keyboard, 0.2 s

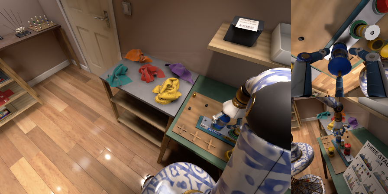R 390 569 303, 0 100 0, -38 0 -93, 57, tips 0 -36 146, 32 19 147, -32 18 147. Base. Camera 682, 0 78 63, 100 0 0

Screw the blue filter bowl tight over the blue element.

> a1 r22 q7
